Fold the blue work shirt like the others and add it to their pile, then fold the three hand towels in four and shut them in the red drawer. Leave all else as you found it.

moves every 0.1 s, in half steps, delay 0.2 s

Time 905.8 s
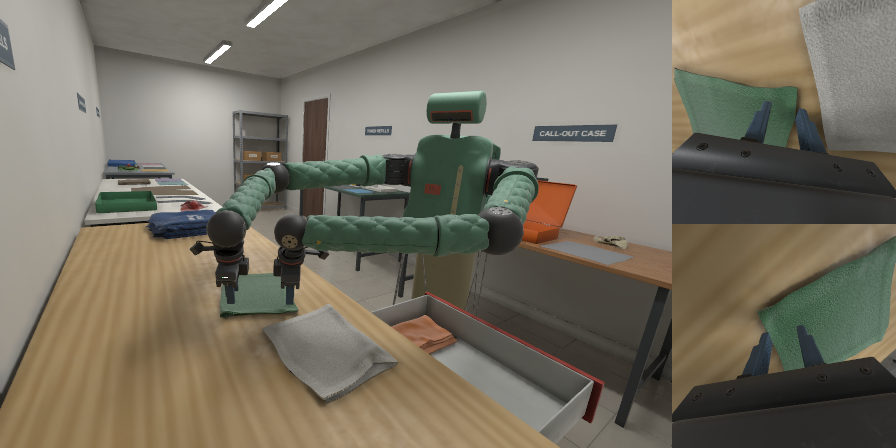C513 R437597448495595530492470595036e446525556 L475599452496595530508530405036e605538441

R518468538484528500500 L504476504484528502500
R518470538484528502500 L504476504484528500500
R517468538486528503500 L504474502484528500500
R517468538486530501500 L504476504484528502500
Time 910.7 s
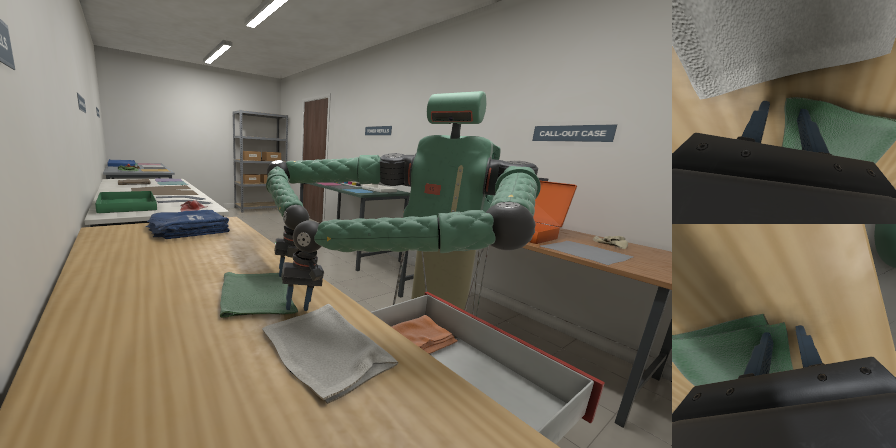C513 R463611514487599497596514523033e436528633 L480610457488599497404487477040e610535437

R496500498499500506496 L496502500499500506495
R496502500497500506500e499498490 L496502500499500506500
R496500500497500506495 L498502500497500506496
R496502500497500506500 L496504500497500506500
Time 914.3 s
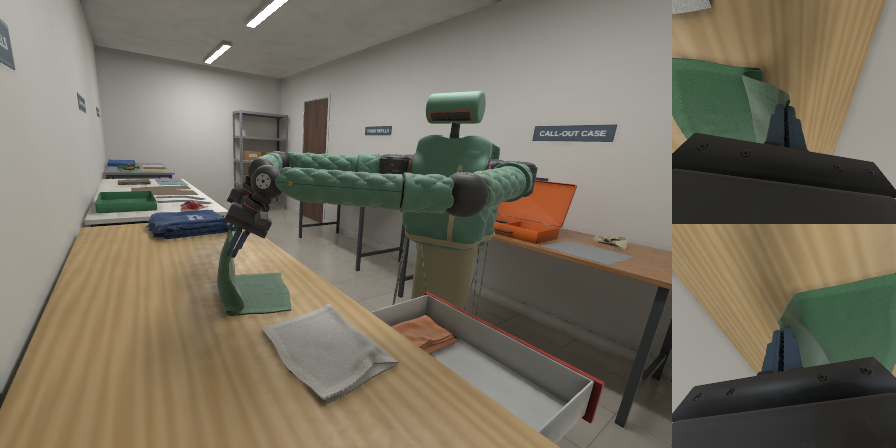C513 R418567505457589489587545521003e437516637 L436569448457590490413456480003e587519452

R453506489497500508500e496512480 L455506492499500508500e440516563
R471514493 L472514495e453522552
R486512497 L488510497
R496500498 L498502500498500502500
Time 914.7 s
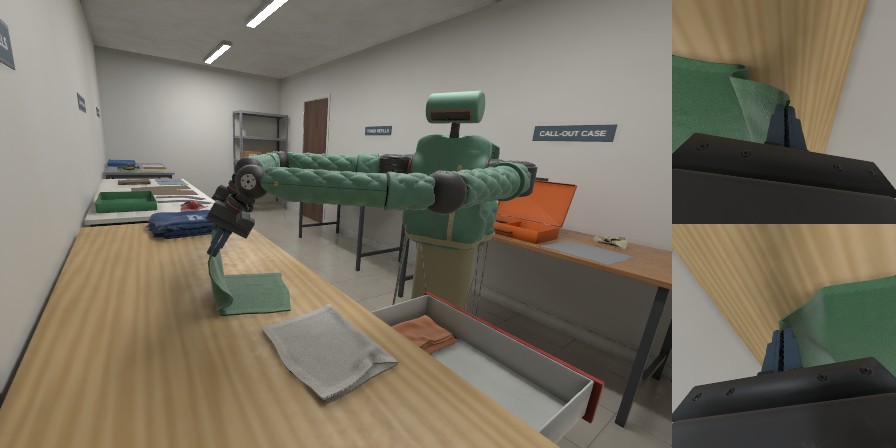C513 R405567502452587488585549520003e436516635 L423569446452587489415451480003e578519461

hold
hold
hold
hold
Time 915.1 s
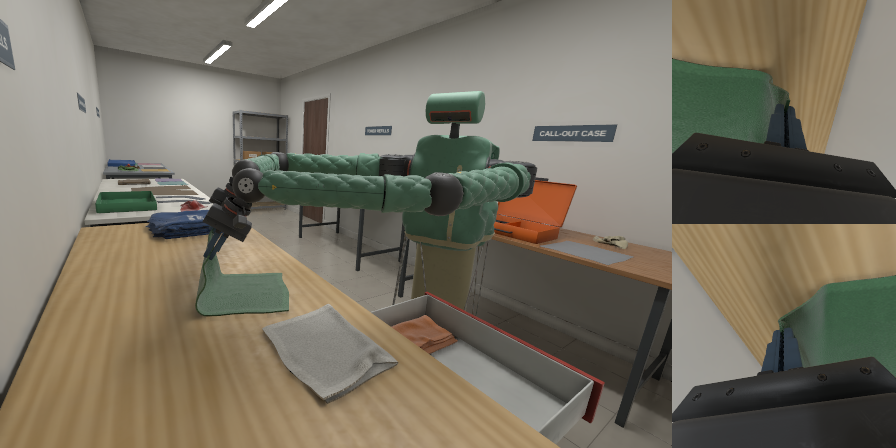C513 R403568502452587488584550520003e436517635 L422570445452587488416450480003e576521463

hold
L504496500
hold
hold
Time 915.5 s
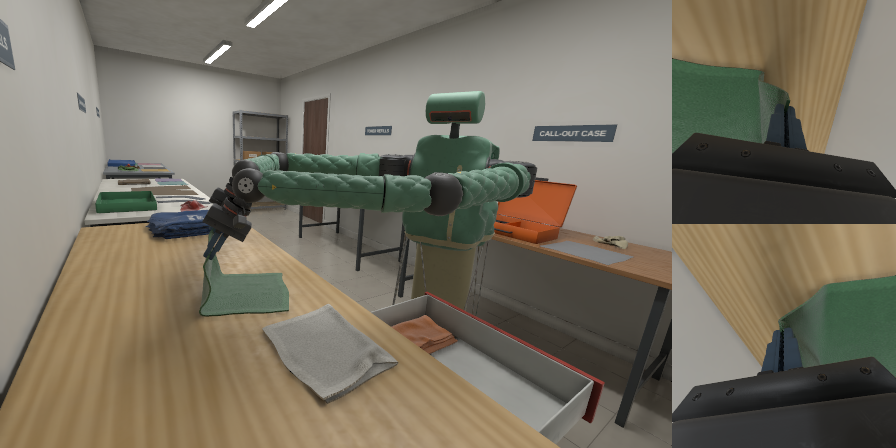C513 R403568502452587488584550520003e436517635 L422570446452587488415450480003e576521463

hold
hold
hold
hold
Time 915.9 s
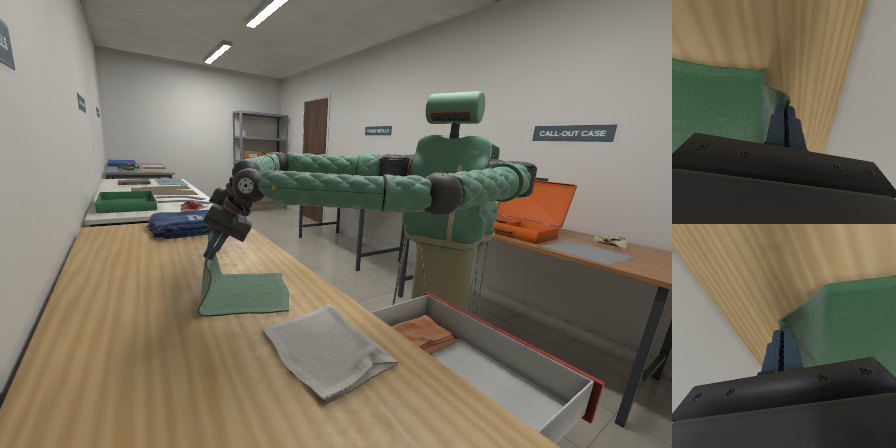C513 R403568502452587488584550520003e436517635 L422570445452587488416450480003e576521463

hold
hold
hold
hold
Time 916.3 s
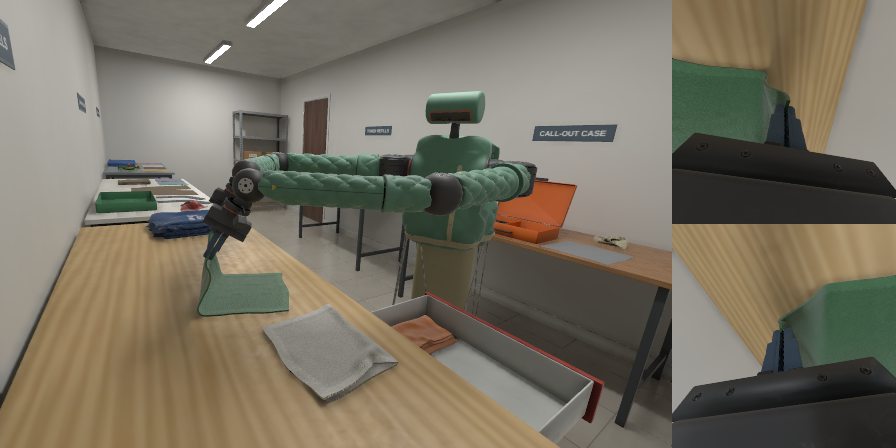C513 R403568502452587488584550520003e436517635 L422570445452587488416450480003e576521463

hold
hold
hold
hold
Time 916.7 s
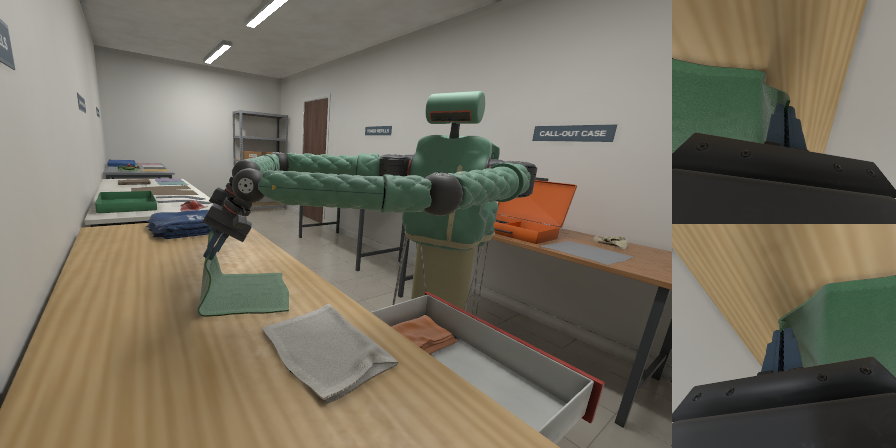C513 R403568502452587488584550520003e436517635 L422570445452587488416450480003e576521463

hold
R514496505 L512494503
R523496508 L520494506500500498500
R541496512500500498500 L535494511
R555500515502500496500 L545494516500500496500
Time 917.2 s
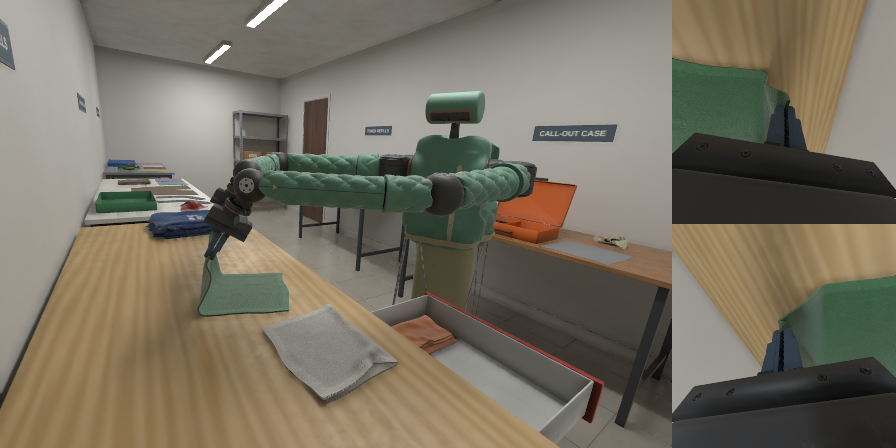C513 R405568502452587488584550520003e436517635 L423570446452587488415450480003e577521462

R563508518503500494500 L553502515502500496500
R561518518 L553514517502500496500
R559530518500500496500 L555526515500500496500e526518478
R555534517 L551532515500500496500e520518484
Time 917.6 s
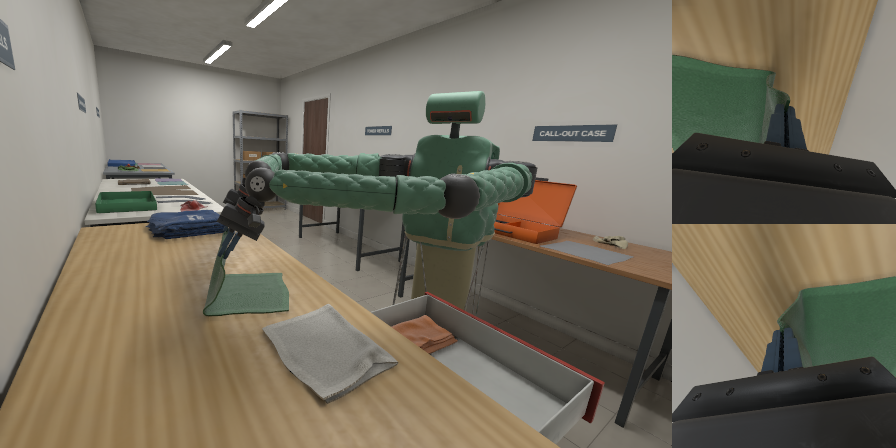C513 R415569505454588489586547521003e437517637 L432571448454588489414453480003e584521455

R555536515500500498500 L553534513
R557536515500500498500 L553534513502500498500
R559540516502500496500 L555540513502500496500
R555538515 L551538513
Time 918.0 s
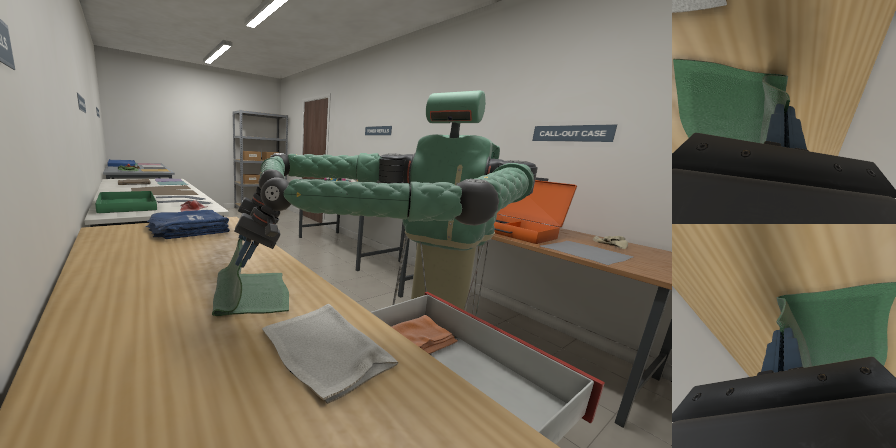C513 R425576508456589489586546521003e437518640 L441577451456589489413454480003e592523448

R551542513 L549538513500500498500
R551544513500500498500 L549542513500500498500
R551544515 L549544513e523526488
R549544513500500498500 L547544511500500498500e521524490
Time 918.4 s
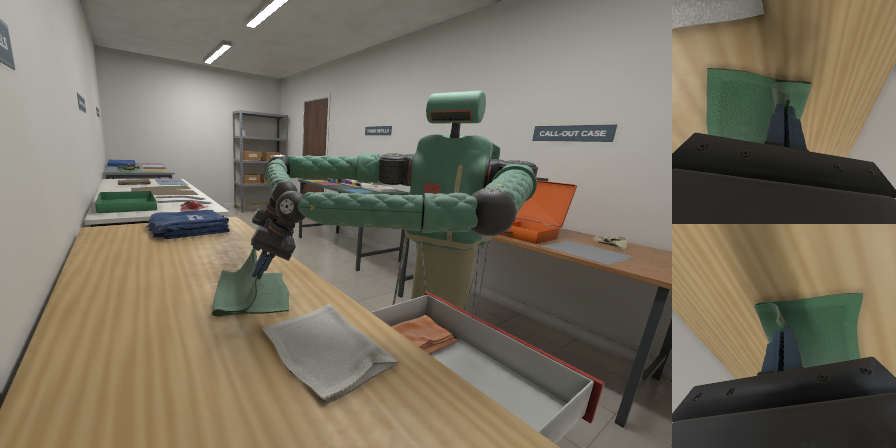C513 R438587511457590490587544521003e437521640 L452587454458590490413456479003e601527442

R549546513e498512484 L547544513e519528492
R547546513e498510482 L545546512500500498500e519532494
R541544510 L543546510e516534496
R537546512 L539546510e512532497
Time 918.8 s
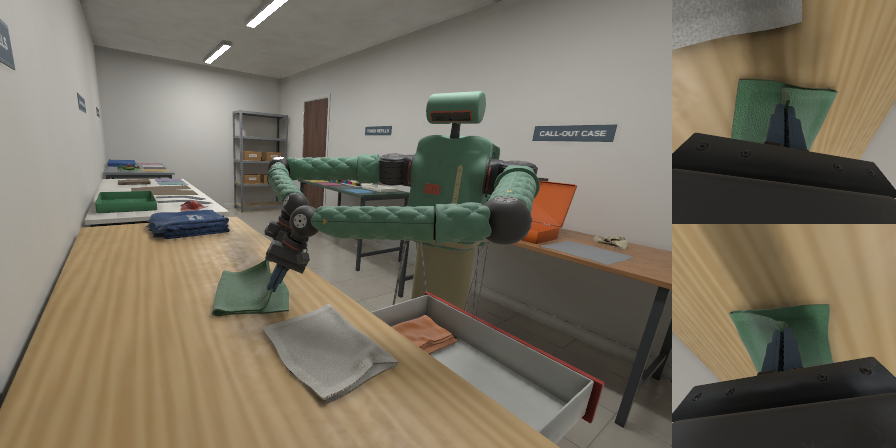C513 R448597514458590490588543521003e437523639 L462597456458590490412457479003e608532438

R527534509 L527532507
R520522506 L518520506
R510508503 L510508503
hold
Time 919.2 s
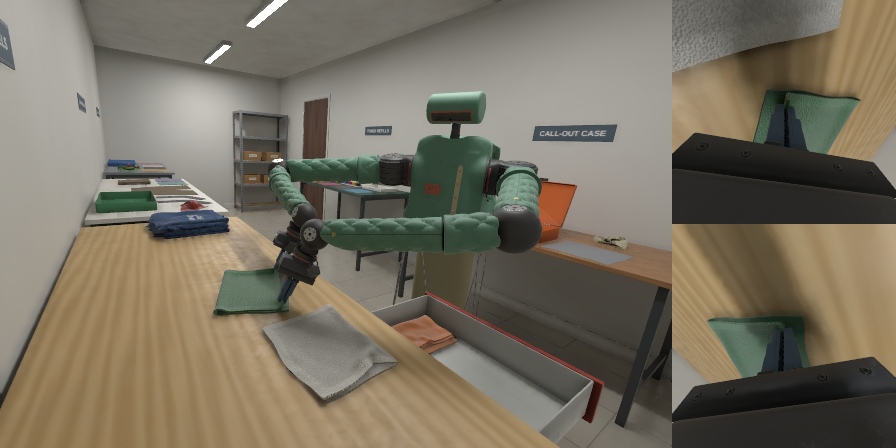C513 R454606516458590490588543521003e437526637 L468606458459591490412458479003e613536436

L504496500
hold
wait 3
R504496500500500498523 L502496500500500500523
hold
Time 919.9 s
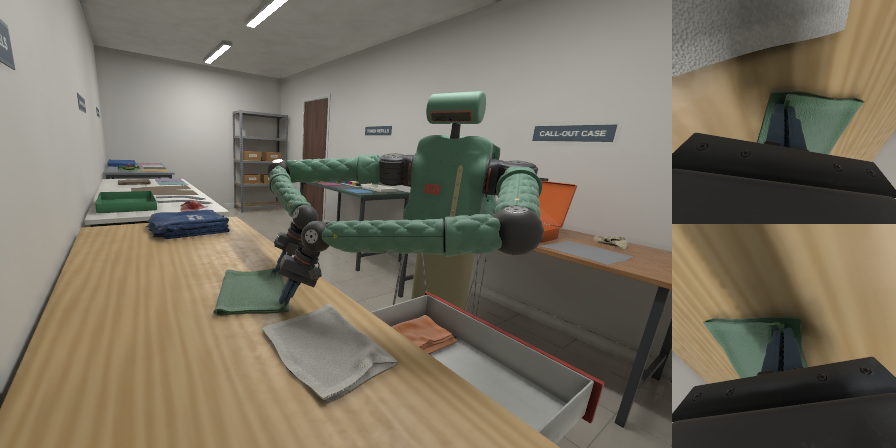C513 R455607516459590490588543521003e437526637 L469607458459591490412458479003e614537435

hold
hold
hold
hold
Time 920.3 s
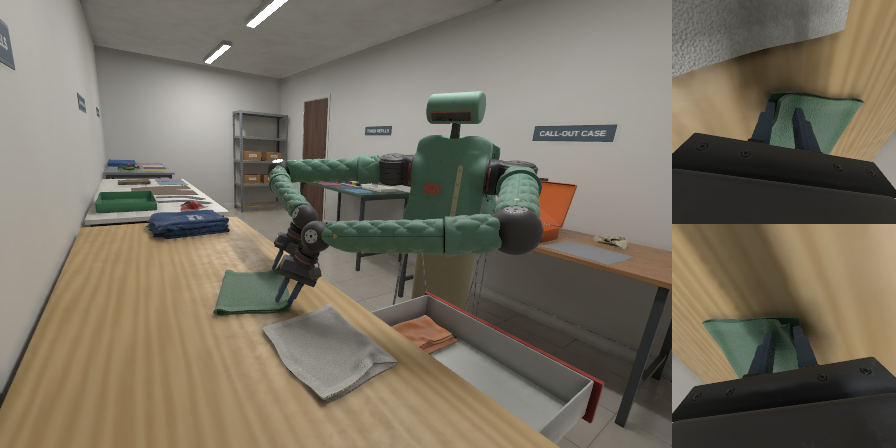C513 R455607516460591490588542521026e437526637 L469607458459591490412458479026e614537435

R504494500500500500505 L506494503500500498505
R506486501502498498500 L510486505500498496500
R508476501505494494506 L514476505503494494507
R506466499505488488500 L517468508505492488500
R498466496505482486503 L517468510507488487500
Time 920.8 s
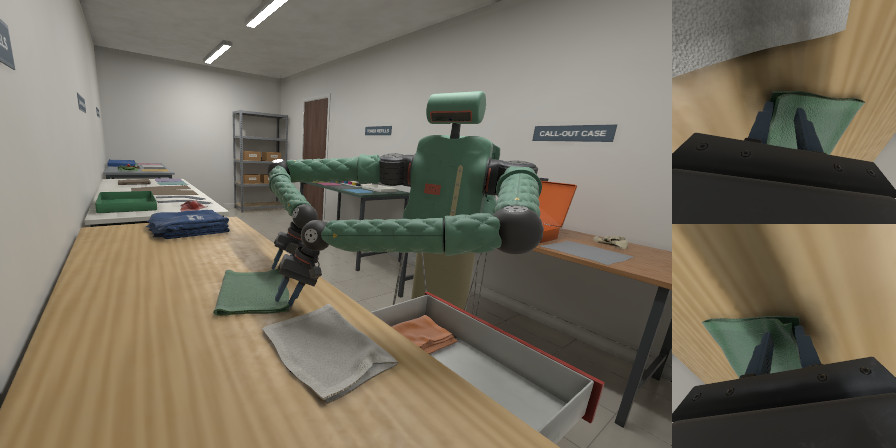C513 R455606516460591490588541522031e437526637 L470606458460591490411459478031e614536435

R487470493507478487500 L511470511507482487500
R477476490509474487503 L505478511507478487505
R471478485509470487500 L501480510507478487500
R471480485509470489500 L499482510507478487503
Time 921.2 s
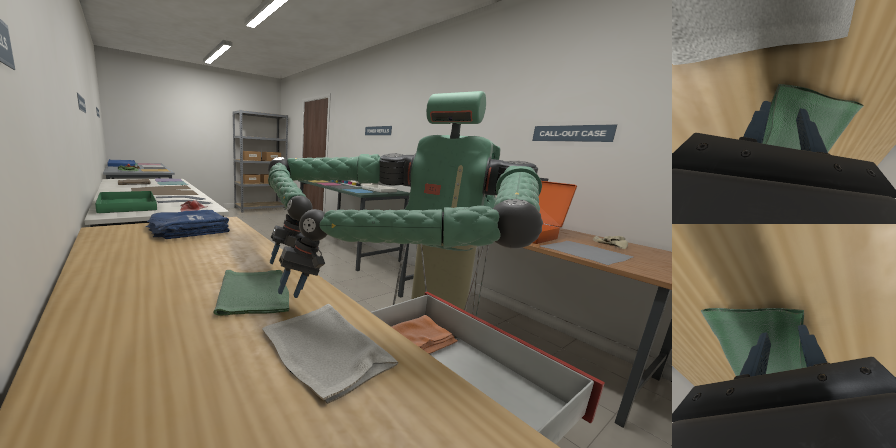C513 R455600515469595490588532534040e437524639 L473600460469595491411468469038e612532436

R471480485509470489500 L501482508507476487500
R471480485509470489505 L501482510507476487503
R471480487507472489500 L501480510507476489500e462492522
R473480487507472489503e496494480 L501480510507478489500
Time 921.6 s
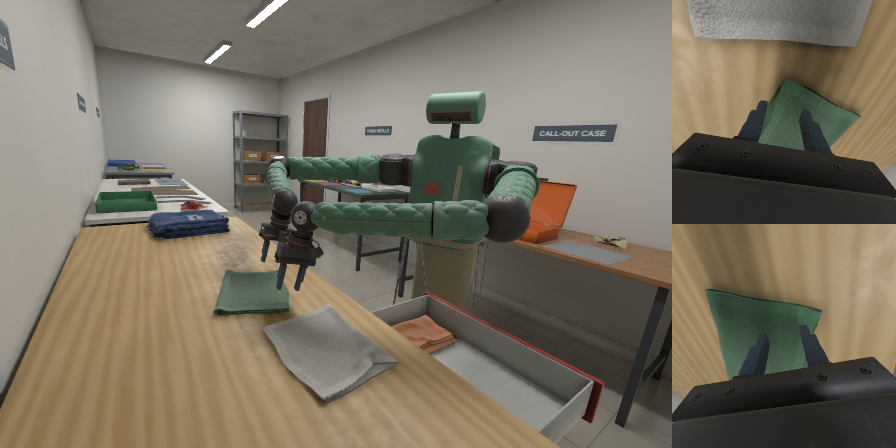C513 R448596511481598491581521555043e437522639 L472597462480598492415479452046e606530439

R471478487509470489500e494494473 L501480510507478487500
R471480485509470489500e493494465 L499482512507476487505
R471482485509470489500e493500463 L499486512507476489500
R472482481507470491505 L497486514507476491503
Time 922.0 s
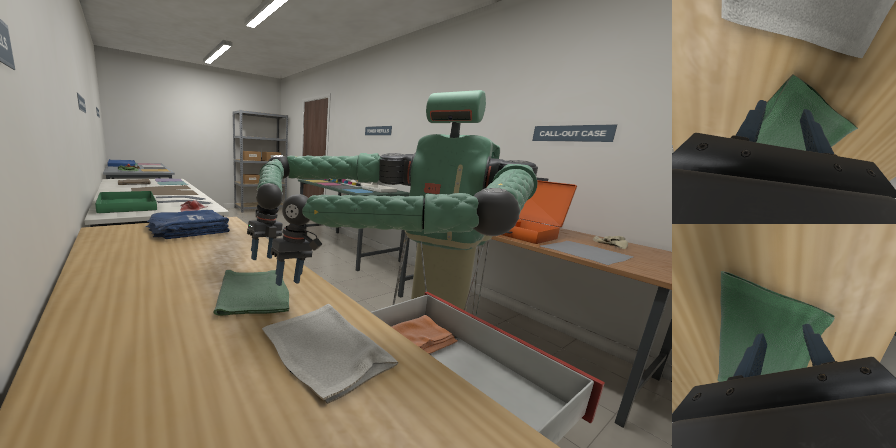C513 R442593509490599494571512570051e437520637 L472594463489599495421488439049e601527442

R476490480507472493500 L498490516505474492500
R478496476504472496503 L494496520503470494500
R481502470502472498500 L492502523502468498500
R483506468500472500503 L490506525502468500505
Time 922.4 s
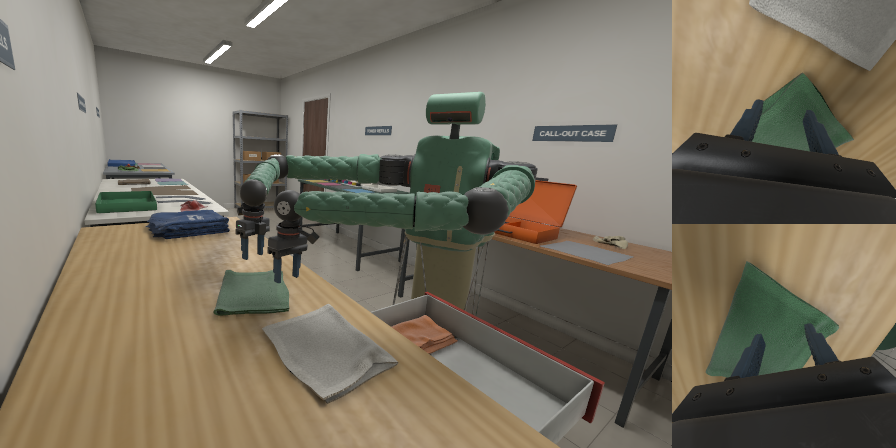C513 R435591505499600499552501586056e436520631 L471592466499600499435498424057e597527445

R485510466500474500500 L490508523500468500500
R485510466500474500500 L489508527500466500503e467510527
R485510466500474502500 L489508527500466500500
R485508466498472502505 L490508525500468500500
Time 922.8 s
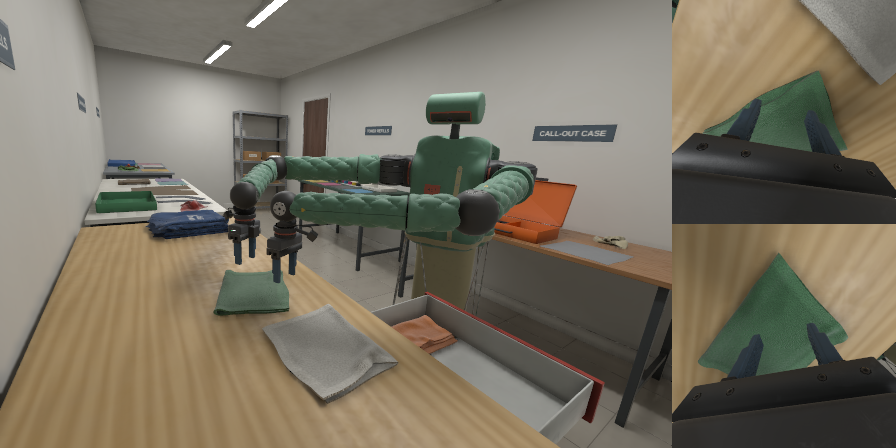C513 R431592499500600500535500594062e435521624 L468593470500600500452500412062e593529448

R485510466500472500500 L490510525500468500500
R485508464500474500503 L490508525500468500505
R485508464500474502500 L490508525500468500500
R485508464498472502500 L490508525500466502503
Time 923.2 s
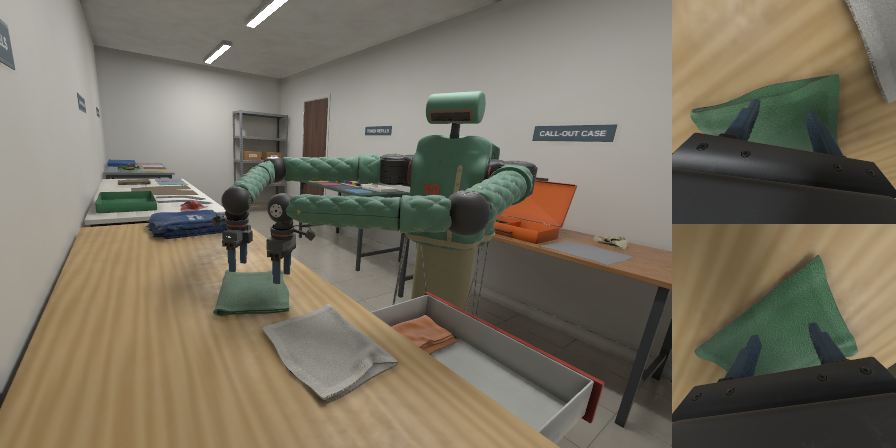C513 R427595490501600500513500599067e434522616 L465596476501600500478500402065e589531451

R485510466498474500500 L489508527498466502500
R485510466500474500505 L490508525498468500500
R485510466500474502500 L490508525500468500500e471512529
R489506473500478502500 L492506519500474500503
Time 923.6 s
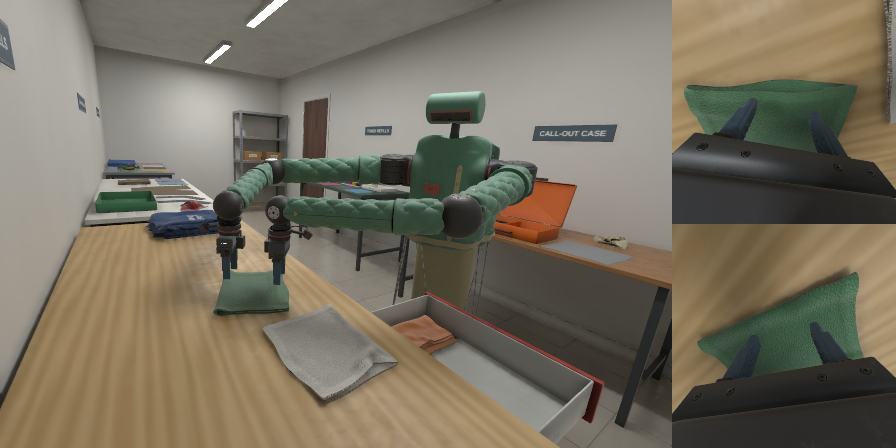C513 R423598483501600500494500600070e434524608 L462599481500600500502500400073e586533454

R494502481500486500500 L495502516500482500500
R497498490500492500500 L499500510500490500500
hold
hold
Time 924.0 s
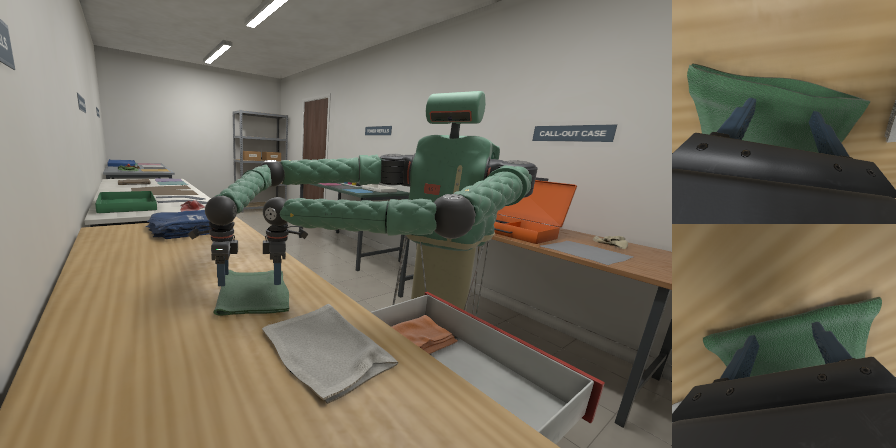C513 R420601477500600500478500598075e435525602 L460601486501600500521500402076e583534457

hold
hold
R502502500 L502502500
R502508500 L502508502
R502520500 L502520500
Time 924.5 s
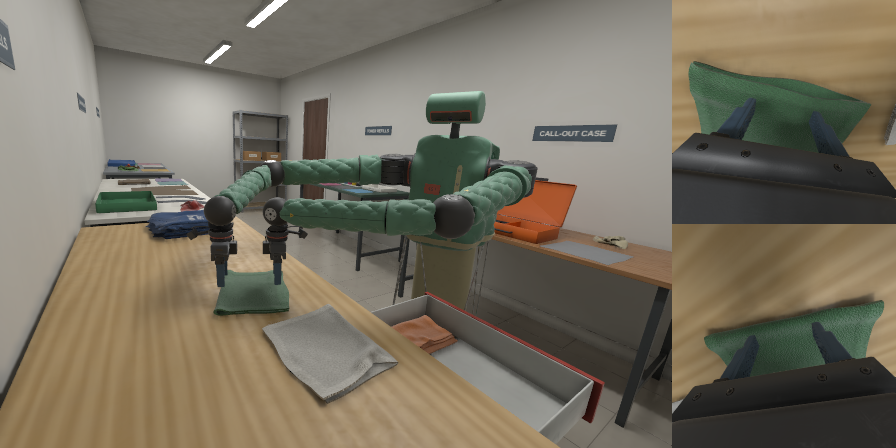C513 R419601476500600500477500597075e435525601 L460601486501600500523500403076e583534457

R502526500e504512482 L504528500
R504532500e504516480 L504532500
R504530500e504518480 L504530500
R504524500e504518482 L504522500
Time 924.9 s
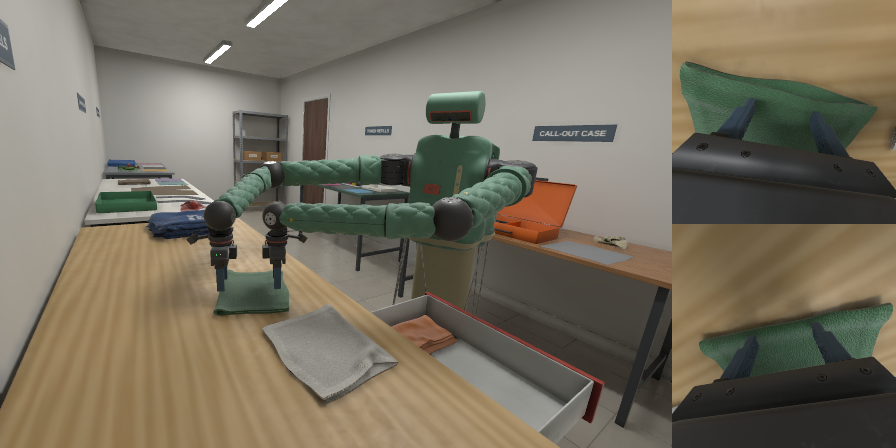C513 R419605476500600500477500597075e435526600 L460605486501600500523500403076e583537458

R502512500e504514484 L502512500
Re502508480 L502506500
hold
hold
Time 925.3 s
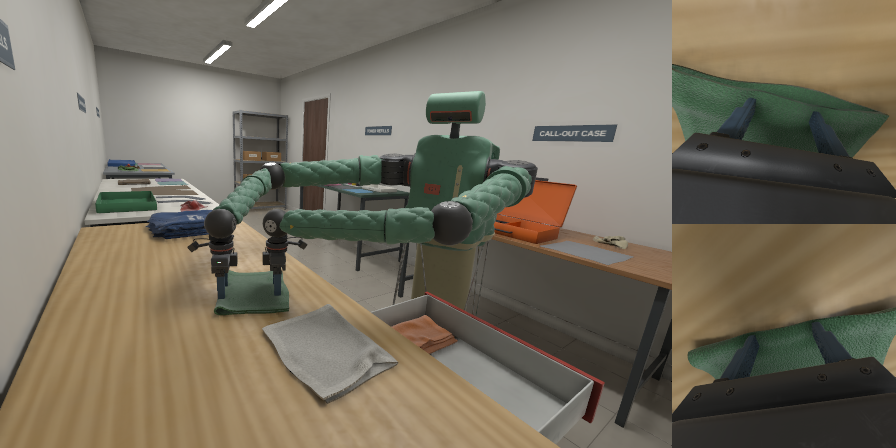C513 R420610476500600500477500597075e435528600 L460610486501600500523500403076e583539458

hold
R502504500500500500494 L504506500500500500493
hold
hold
hold
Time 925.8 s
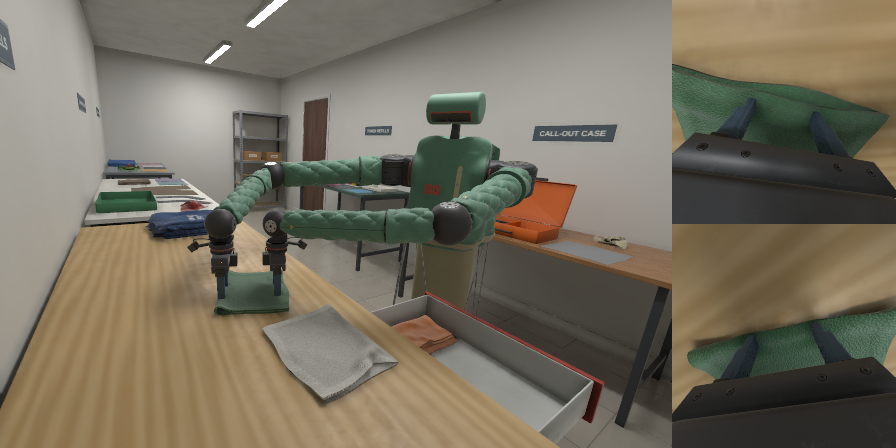C513 R420610476500600500477500597075e435528599 L460610486501600500523500403076e583540458

R502502502500500500494 L502506500500500500494
hold
R502502502500500502493 L504506502500500500493
hold
